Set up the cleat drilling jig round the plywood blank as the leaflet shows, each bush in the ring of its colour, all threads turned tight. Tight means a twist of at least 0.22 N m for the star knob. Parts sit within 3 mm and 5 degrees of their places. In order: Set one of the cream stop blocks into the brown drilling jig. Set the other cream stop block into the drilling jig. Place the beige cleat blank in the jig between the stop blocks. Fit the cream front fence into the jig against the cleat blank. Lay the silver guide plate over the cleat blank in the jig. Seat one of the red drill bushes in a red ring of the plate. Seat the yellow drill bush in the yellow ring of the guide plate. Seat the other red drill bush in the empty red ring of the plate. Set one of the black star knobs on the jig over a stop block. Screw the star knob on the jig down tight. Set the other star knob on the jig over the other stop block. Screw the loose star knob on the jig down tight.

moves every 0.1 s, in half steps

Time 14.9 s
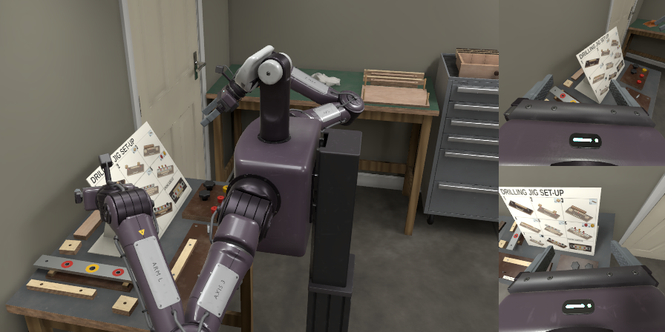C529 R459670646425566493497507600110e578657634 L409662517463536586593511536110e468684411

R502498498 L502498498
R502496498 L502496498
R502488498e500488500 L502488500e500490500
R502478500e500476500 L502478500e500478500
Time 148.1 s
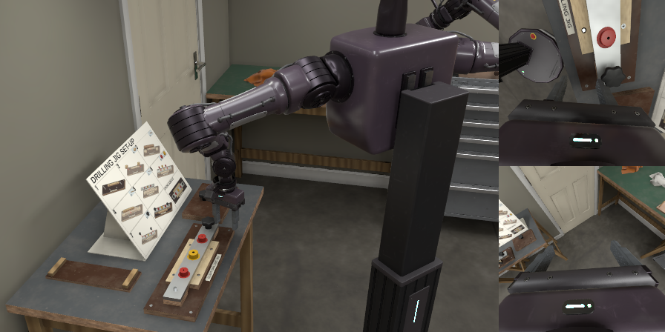C529 R631617683442566549569507572110e705604590 L479728571500600500415500553056e466618509

L447500458
L440500490
L445500523
L472498549
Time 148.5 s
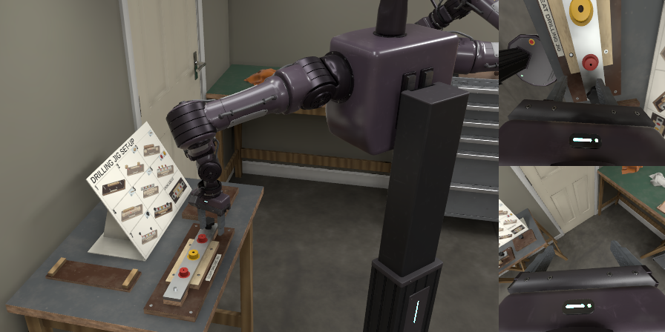C529 R630617683442566548569507572110e705604591 L468728567500600500415500552056e466615507

L499498567
L535498567
L555498542
L562496508
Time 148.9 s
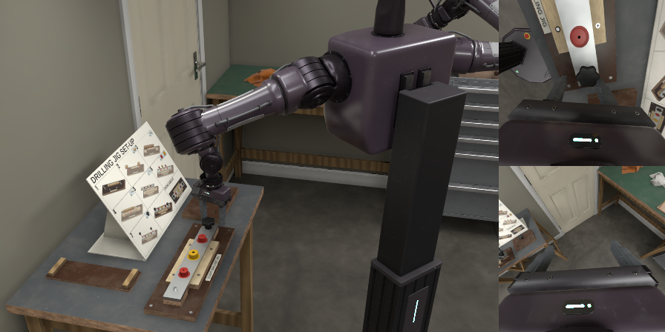C529 R629618684442566548569507572110e705604591 L471729580500600500415499552057e465623515

L561496474
L532498446
L501500435
L466500439
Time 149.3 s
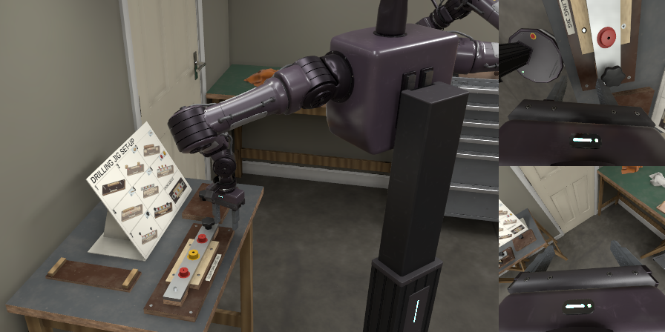C529 R631617683442566549569507572110e705604590 L479728571500600500415500553056e466618509

L445500458500496500500
L437500484500484500500
L436500515500470500500
L465500548500464500500
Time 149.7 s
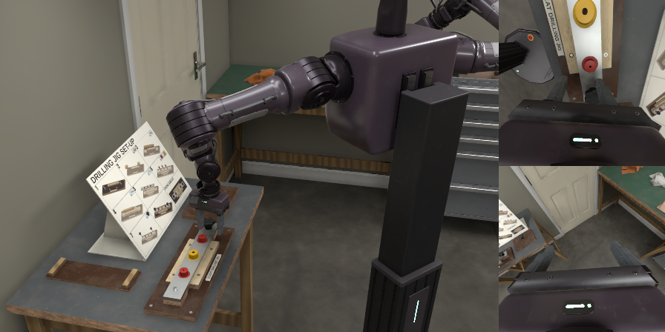C529 R630617683442566548569507572110e705604591 L466728567500600500409500542056e466615507

L495500568500458500500
L504498550498434500500
L505496515498410500500
L502498498500400502500e498498502
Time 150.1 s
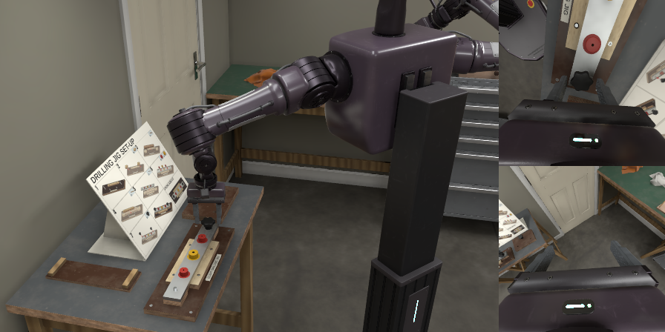C529 R630618684442566548569507572110e705604591 L466728578500600499400500494056e465622513

L501500496500408502500
L500500498500444500500
hold
L500498500500498500500
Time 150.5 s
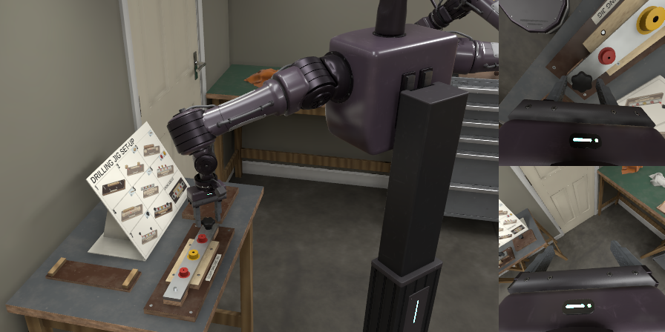C529 R630617683442566549569507572110e705604591 L466728577500600499412500453056e465622513

L502498500500500500469
hold
hold
hold
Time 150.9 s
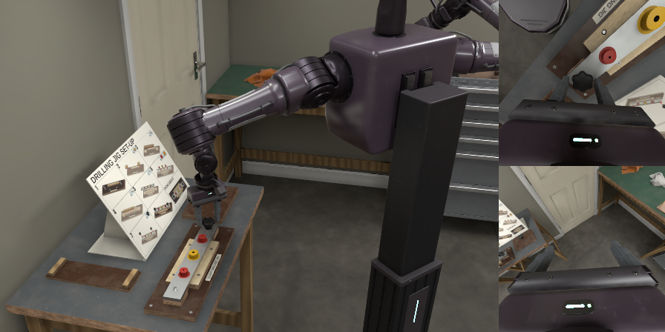C529 R630617683442566548569507572110e705604591 L466728577500600499412500452042e465622513

hold
hold
hold
hold
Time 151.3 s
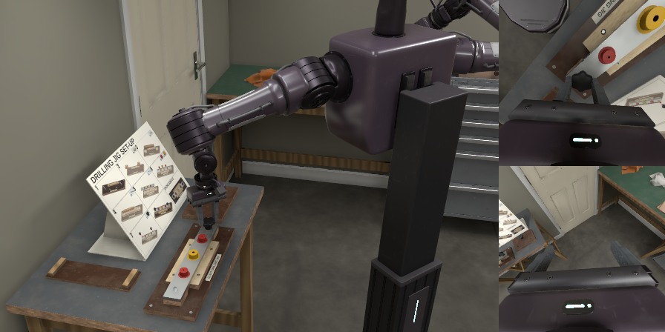C529 R630617683442566548569507572110e705604591 L465728577500600499412500452036e465622513

L504500497502534500500
L504500497502568500500
L504500497500576500500
L504500497500568500500
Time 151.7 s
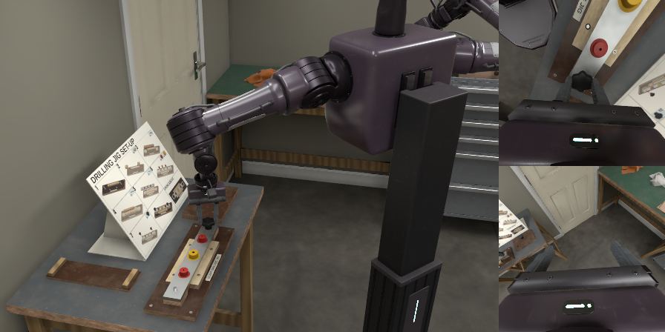C529 R630617683442566548569507572110e705604591 L465728577500600500401500489036e465621513

L502500498500558500500
L502500498500550500500
L502500498500544500500
L502500498500540500500
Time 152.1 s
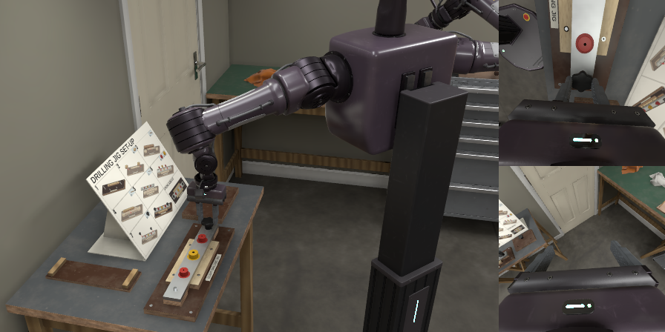C529 R630617683442566548569507572110e705604591 L466728577500600500403500524036e465621513

L502500498500538500500
L502500498500536500500
L500500498500486500500
hold
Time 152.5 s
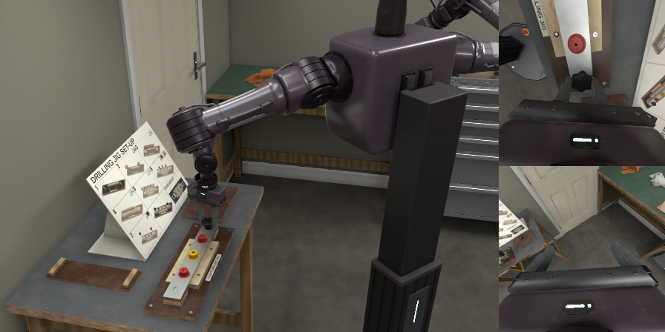C529 R630617683442566548569507572110e705604591 L466728577500600500408500539036e465621513

hold
hold
hold
L502500498500512500500
L502500498500522500500
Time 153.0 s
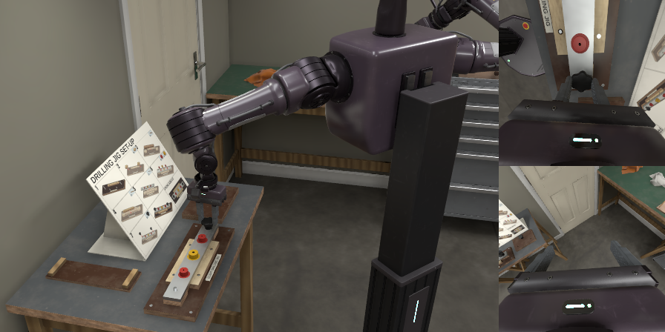C529 R630617683442566548569507572110e705604591 L466728577500600500407500538036e465621513

L502498498500520500500
hold
hold
hold
L500498498500504500516
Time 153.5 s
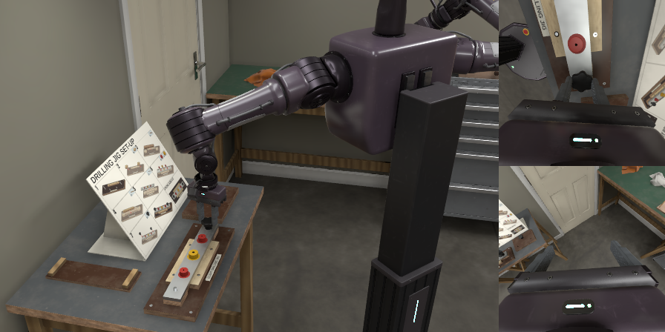C529 R630617683442566548569507572110e705604591 L466728577500600500410500544036e465621513

hold
hold
hold
hold
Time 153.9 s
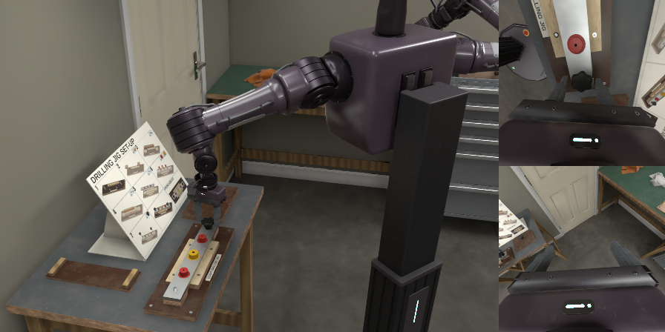C529 R630617683442566548569507572110e705604591 L465728577500600500411500545052e465621513

L502500500
L502490502500502500504
L501470506500504500500
L496462527500510500500
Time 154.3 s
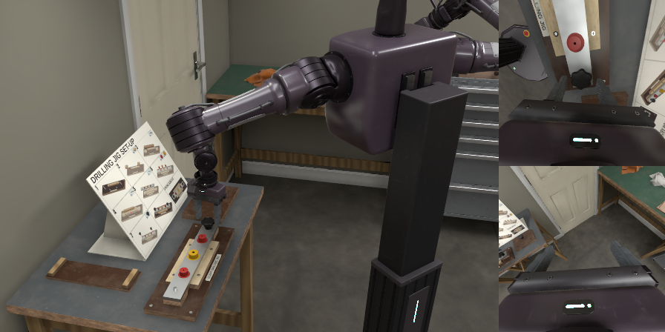C529 R630617683442566548569507572110e705604591 L465725578500600500412500547056e465620513

L491472558500520500500
L488488587500526500500
L486500600500528500500
L487506604500528500500
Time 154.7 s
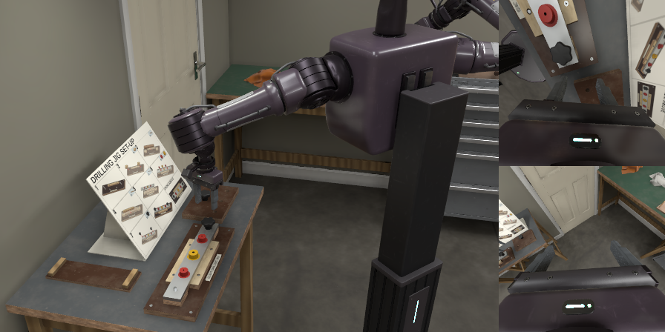C529 R630617683442566549569507572110e705604591 L463722592500600500420500560056e464627526

L486506602500528500500
L488506597500528500500
L490508587500526502500
L490508575500522502500
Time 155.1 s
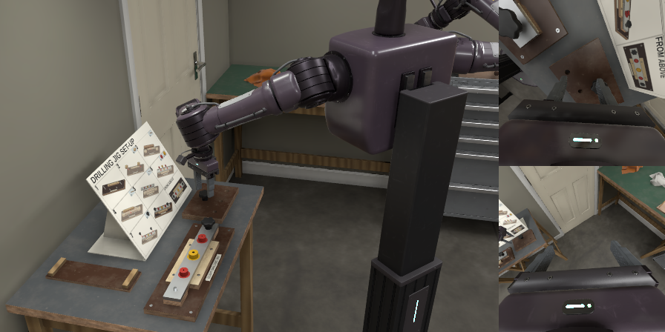C529 R630617683442566548569507572110e705604591 L460724615501600499434501575056e466633547

L492508560500518500500
L493508544502512500500
L495508529502508502500
L496506515
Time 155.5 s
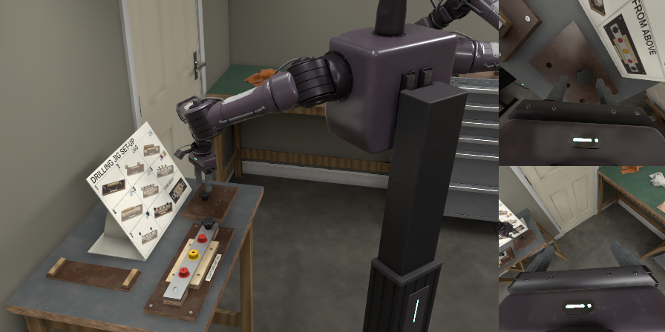C529 R630618684442566548569507572110e705604590 L459726627500600499444501583056e470634559

L499504506500502500500
hold
L500500498
hold
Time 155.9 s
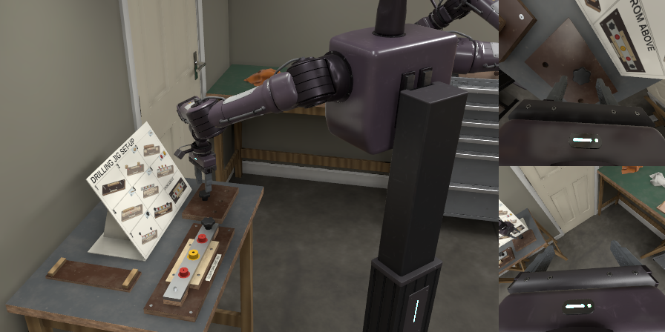C529 R630617683442566548569507572110e705604590 L458727629500600499445501584056e471634561

hold
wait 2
L501510496
L501524496
L502532498502502502500
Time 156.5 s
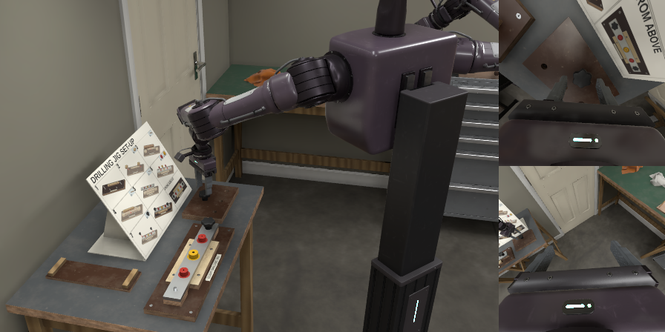C529 R630617683442566548569507572110e705604590 L458730629500600499445500584056e471635561

L502534500
L502528498
L499518496
L500510498
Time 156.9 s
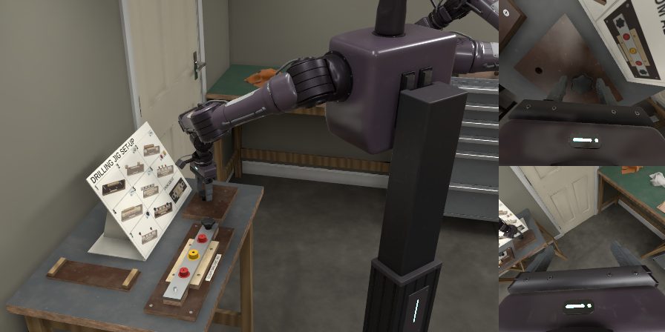C529 R630617683442566548569507572110e705604591 L459736629499600500446500584056e473637562

hold
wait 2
L500500498500500500469
hold
hold
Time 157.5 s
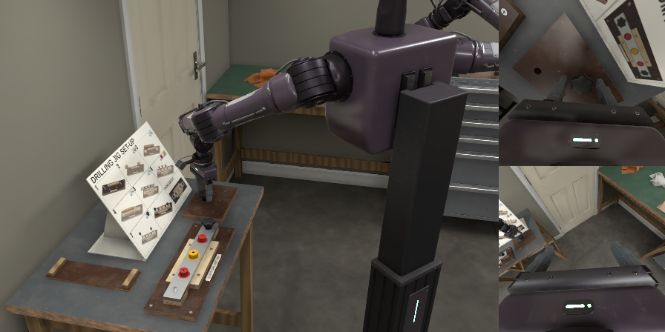C529 R630617683442566548569507572110e705604590 L459737629499600500446500584056e473638563

hold
hold
hold
hold
hold
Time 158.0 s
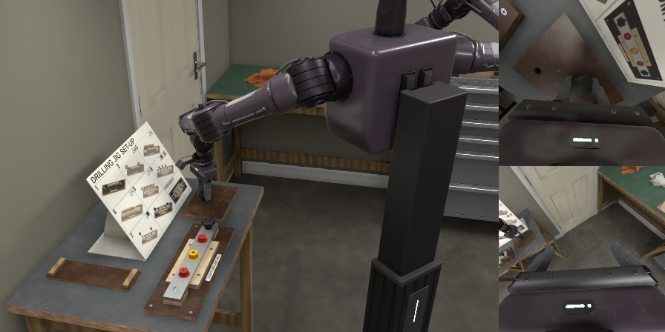C529 R630617683442566548569507572110e705604590 L459737629499600500446500584036e473638563

L501486496500498500500
L501464494500496500500e487482494
L499446482500492500500
L496436460500486500500
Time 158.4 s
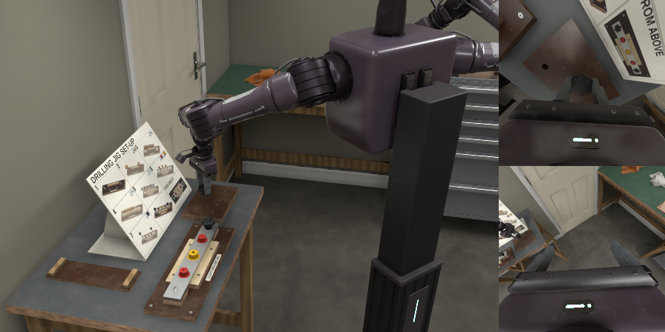C529 R630617683442566548569507572110e705604590 L459730628499600500443499582036e470634559

L495442434500482498500
L494458412500482498500
L492474400500482500500
L491484396500480500500
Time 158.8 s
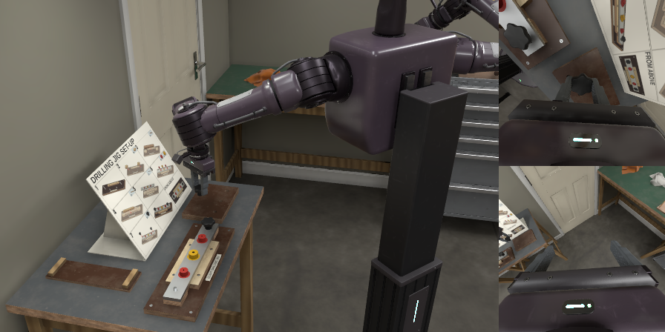C529 R630617683442566548569507572110e705604590 L457720608499600500431499573036e464630540

L493492394500480498500
L493494396500480498500
L493492396500480500500
L493492396500482500500
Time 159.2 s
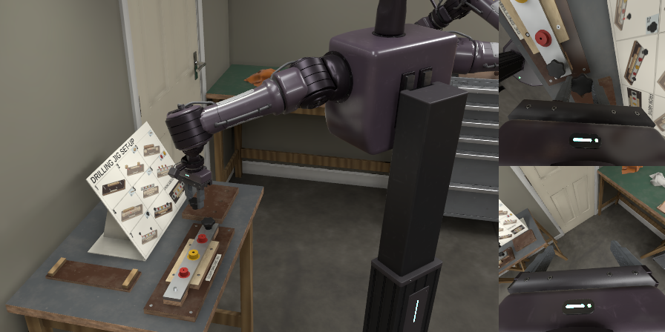C529 R630617683442566548569507572110e705604591 L455719588499600500422500562036e464622520

L493492396500482500500
L493492396500480500500
L493494396500480500500
L493494396500482500500
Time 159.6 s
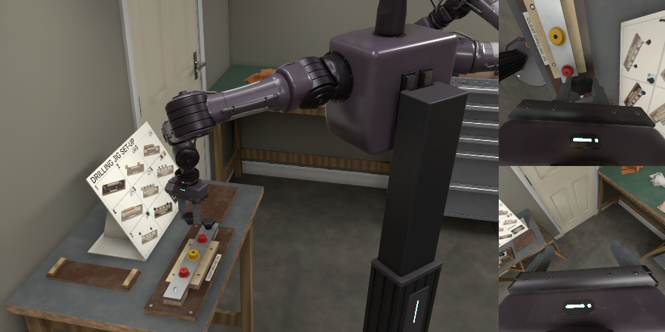C529 R630617683442566548569507572110e705604591 L453717562499600500413499549036e467608504

L493492396500482500500
L493492394500480500500
L493492396502480500500
L495492395502480500500e531440469
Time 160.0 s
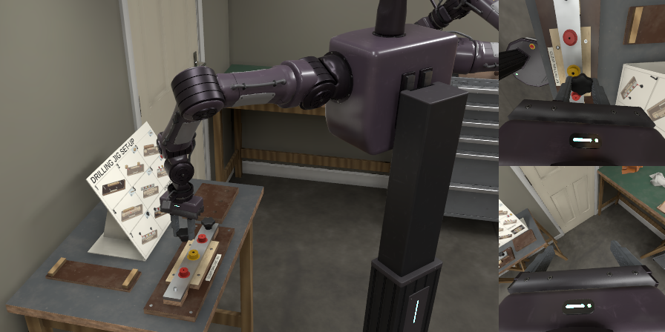C529 R630617683442566548569507572110e705604591 L451716542499600500407499537036e472592495

L493492396500480500500
L493494396500482500500
L494500400498482500500
L493508410500484500500
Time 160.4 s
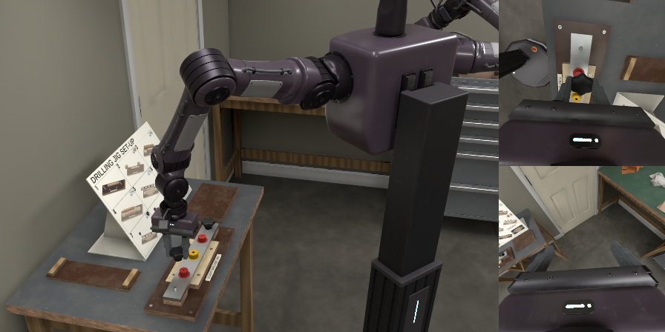C529 R630617683442566548569507572110e705604591 L449715517499600500402499521036e478582490

L496518426500486500500
L497528446500488500500
L498532466500490500500
L501530482500492500500
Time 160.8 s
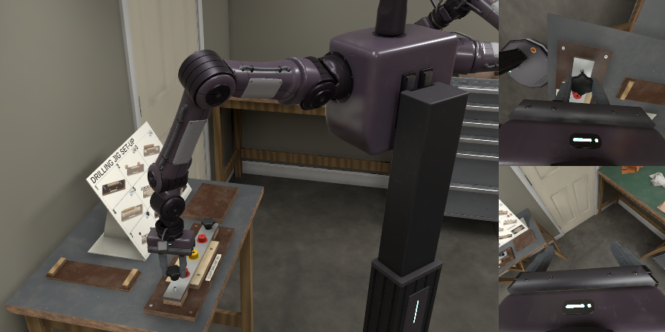C529 R630617683442566548569507572110e705604591 L448722507500600500401500513036e478583490

L501524492
L501516496498498502500
L502508498
L502504500
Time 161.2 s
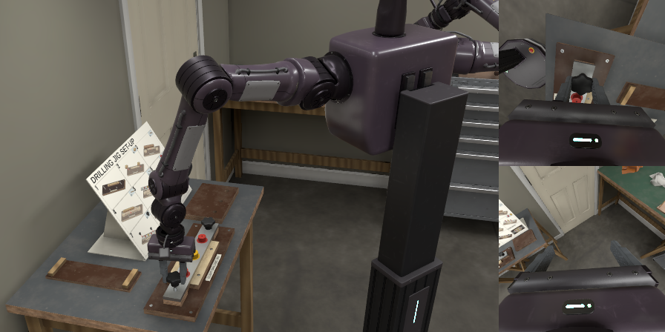C529 R630617683442566548569507572110e705604591 L448725506499600500401499511036e476586491

hold
hold
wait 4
L502502498
L502506498
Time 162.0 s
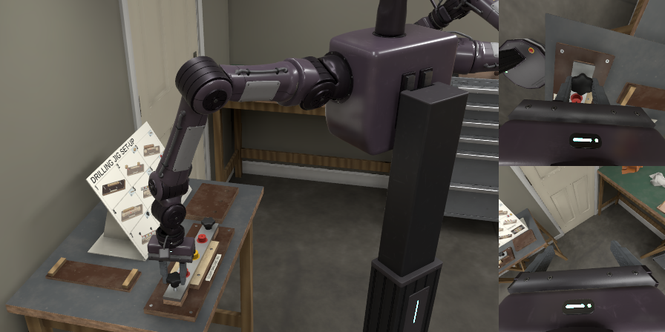C529 R630617683442566548569507572110e705604591 L448726506499600499401499511036e476587491

L502508498
L500510498
L502512500
L502510500
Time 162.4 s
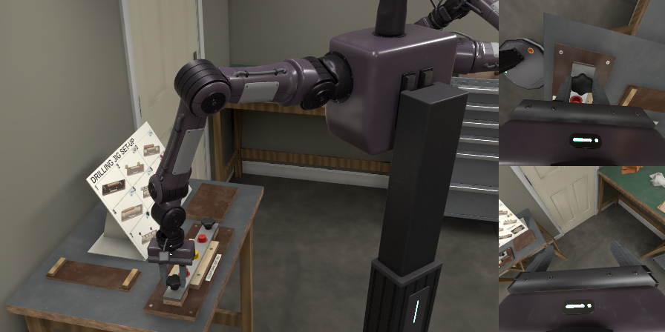C529 R630617683442566548569507572110e705604591 L448727506499600499401499511036e475588492

L502512500
L502498500
hold
hold
